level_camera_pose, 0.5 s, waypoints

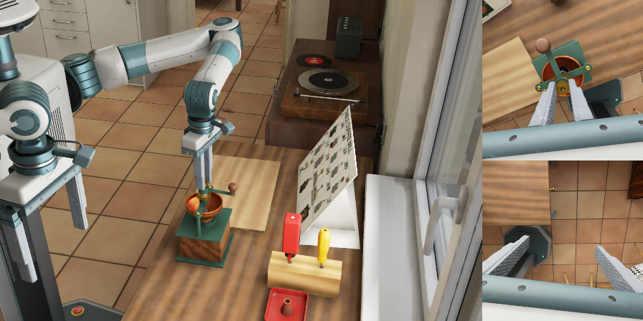R -308 620 693, 0 100 0, -36 0 -93, 128. L -94 842 1207, 0 100 0, -45 0 -89, 25. Base. Camera 1080, 0 54 84, 100 -1 0
R423655423500600500464500407128 L476710552500600500455500411025 B500500500

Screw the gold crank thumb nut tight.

L477711552500600500401500517012
